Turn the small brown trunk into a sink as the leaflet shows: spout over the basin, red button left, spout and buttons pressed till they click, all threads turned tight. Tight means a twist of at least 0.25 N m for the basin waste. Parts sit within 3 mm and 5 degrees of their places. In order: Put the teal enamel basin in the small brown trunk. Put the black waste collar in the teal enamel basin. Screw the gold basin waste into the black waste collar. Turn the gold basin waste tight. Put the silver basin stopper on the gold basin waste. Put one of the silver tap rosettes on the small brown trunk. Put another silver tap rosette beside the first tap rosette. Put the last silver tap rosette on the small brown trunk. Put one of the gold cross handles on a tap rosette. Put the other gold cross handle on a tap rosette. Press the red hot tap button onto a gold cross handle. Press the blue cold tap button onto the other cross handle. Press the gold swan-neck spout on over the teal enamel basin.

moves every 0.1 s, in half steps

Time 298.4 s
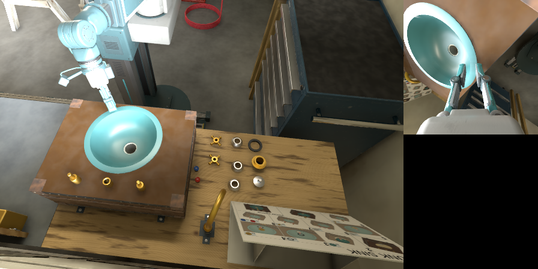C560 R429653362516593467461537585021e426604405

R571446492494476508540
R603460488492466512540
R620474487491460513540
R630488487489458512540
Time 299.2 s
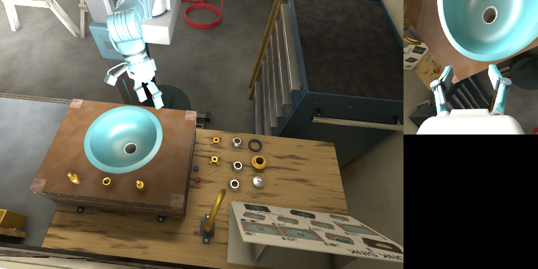C560 R467645358517592465425536556074e455598402

R634512487488456514500
R633512486488456514500
R634514485488458514500
R634516485490458515500
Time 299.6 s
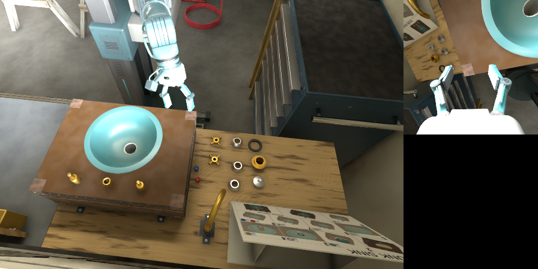C560 R489647356518591463411531533074e473600400

R634518485490458515500
R633520486490456515500
R633520486488456514500
R633526486488456514500
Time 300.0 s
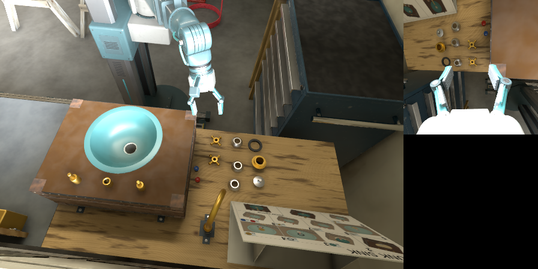C560 R512650354519591462403523507074e492603397

R633530486487458515500
R631538485489458517500
R628544486489460517500
R623556487490460515500
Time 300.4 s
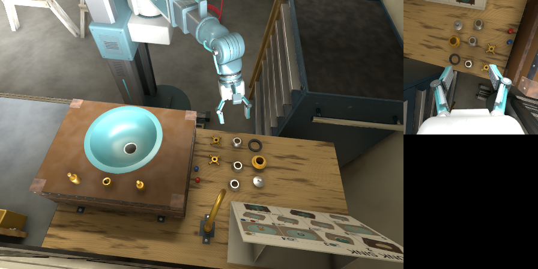C560 R535657351519590461403513482074e511608395

R617566488489462512500
R606580490489466512500
R593592491492470512500
R573604492493478510500
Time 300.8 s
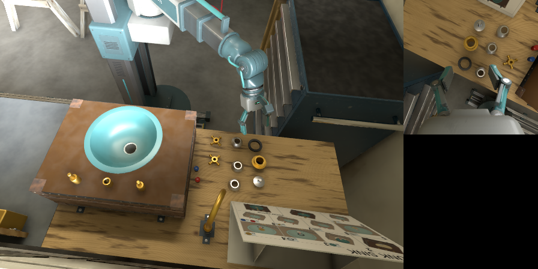C560 R554669349520589459408503461074e527619392

R552608494496484507500
R531594497498490503500
R516568498
R506540499
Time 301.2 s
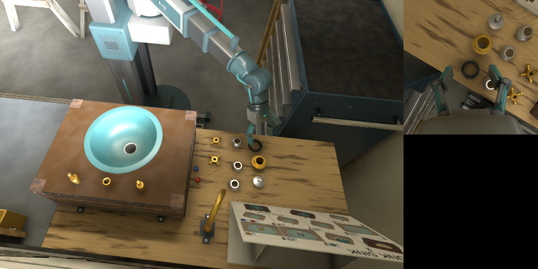C560 R561686348521589459411500454074e534633391

R500520500
R500508500
hold
hold
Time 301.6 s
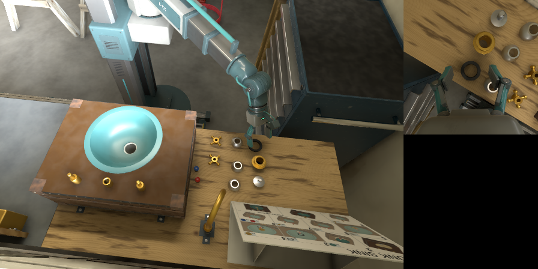C560 R561688348521589459411500454074e534635391

hold
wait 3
R501516503
R501534503
R501550503
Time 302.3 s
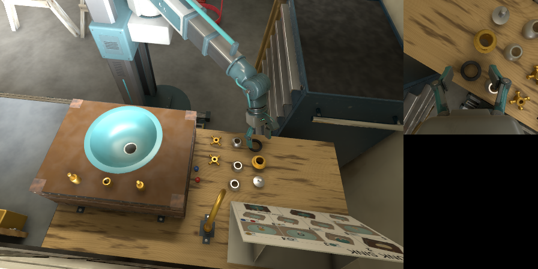C560 R561692349521589459411500454074e534637391

R502554501
R500544500
R500534500
R500520500
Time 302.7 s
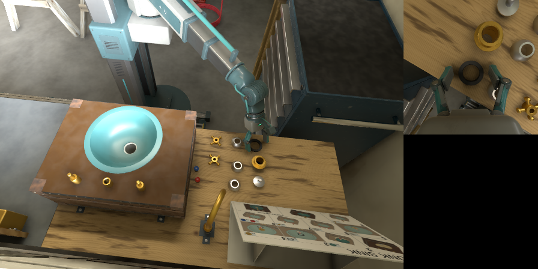C560 R561699349521589459411500454074e534644391

hold
R500506500
R500502500
R500502500500500500460
R500500500500500500460
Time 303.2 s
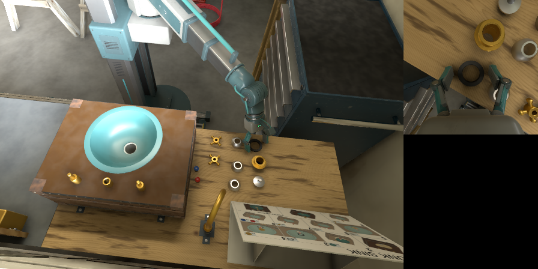C560 R561700349521589459411500454074e534645391

R500500500500500500460
hold
R500500500500500500460
R500500500500500500460
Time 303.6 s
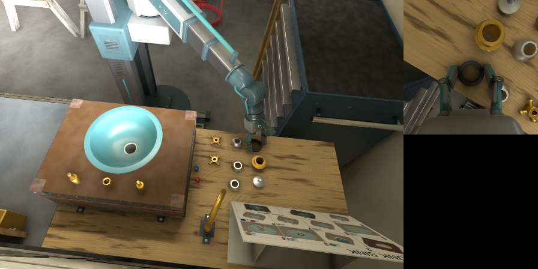C560 R561700349521589459411500454057e534645391

R500500500500500500490
R500500500500500500490
R500500500500500500490
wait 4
R497476501
R496448499
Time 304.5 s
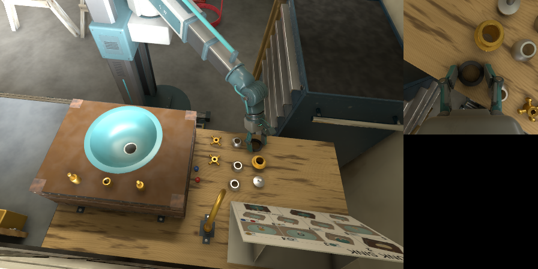C560 R561698349521589459411500454057e534644391

R490412500500502500500
R484388499
R470378499500506500500
R455376496500508500500
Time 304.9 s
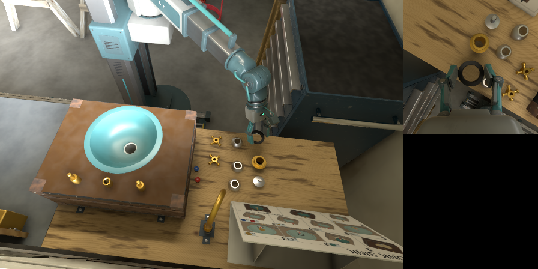C560 R558680349520589459410500456057e532630391

R437382493502512501500
R422392490502514501500
R406406489502518501500
R394418488502520501500
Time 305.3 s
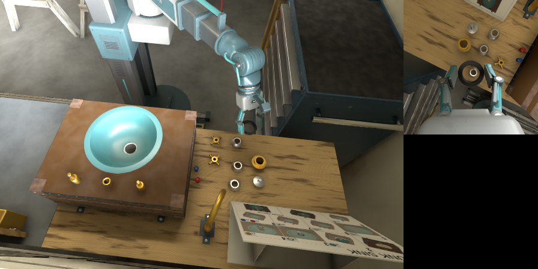C560 R544662347516589458407500464057e522614391

R384432486502522501500
R376446486502522501500
R372458485502524501500
R369468486502524501500
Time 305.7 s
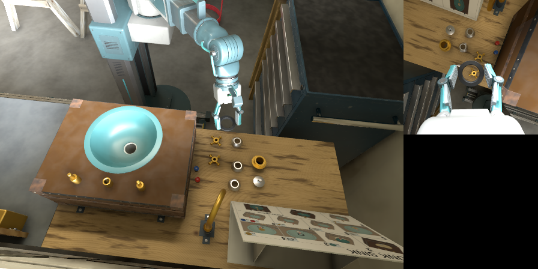C560 R523652344511590458403501476057e507605390

R368476485502526501500
R366482484502526501500
R365486485501526503500
R365488485499526502500
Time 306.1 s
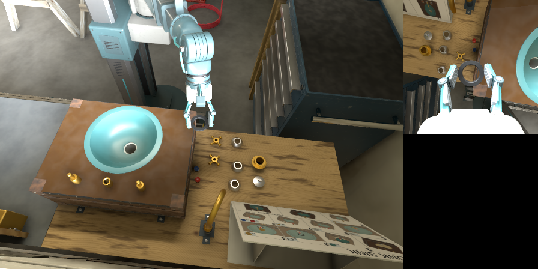C560 R500649342504590457400501491057e491602389

R365492485499526502500
R363496484499526502500
R363500484499526502500
R363504484499524502500
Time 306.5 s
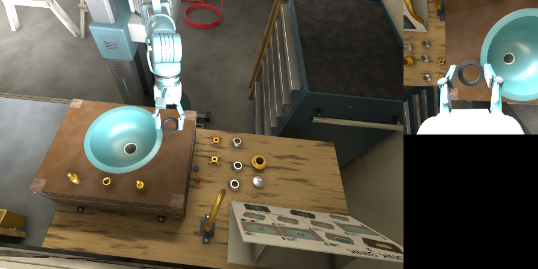C560 R477648339498590457400500506057e475601388

R366512484497524501500
R368520485496524502500
R372536485496524502500
R379550486496524502500
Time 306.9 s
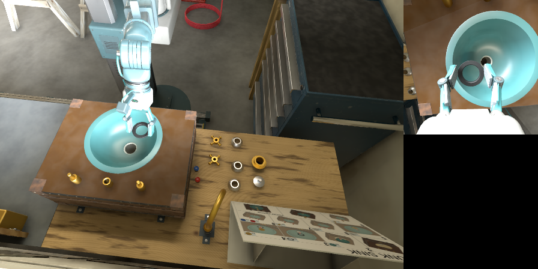C560 R454652336491589456402500520057e459604386

R400572487497520501500
R424586492499514502500
R455582496499508502500
R479564498
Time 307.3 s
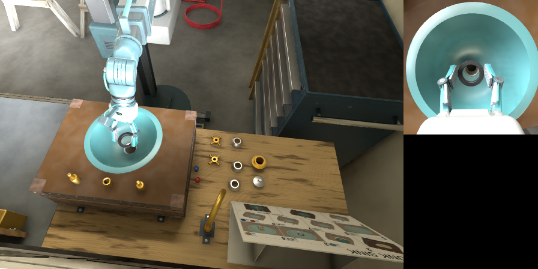C560 R442666334487589456404500528057e449615384

R494538498
R500520500
R500508500
hold
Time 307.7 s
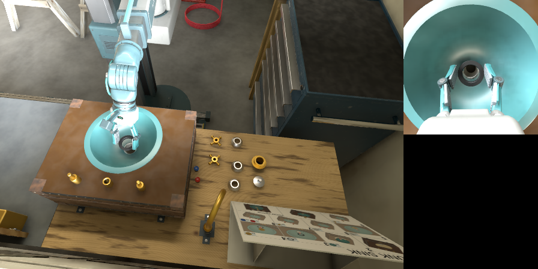C560 R441670334487589456404500528057e449619384

hold
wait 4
R501522498
R501540498
R501548498
